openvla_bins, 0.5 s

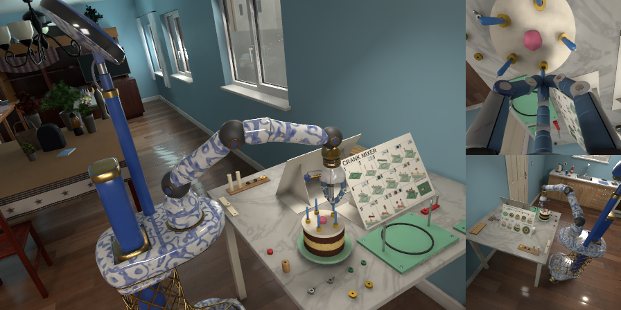R 369 166 1124, 17 89 41, 40 -45 80, 3, tips 0 -10 146, 8 5 146, -8 5 146. Base. Camera 876, -16 -90 -41

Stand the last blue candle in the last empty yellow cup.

129 134 131 128 128 128 0 128 128 128 128 128 128 128 128 128 128 128 128
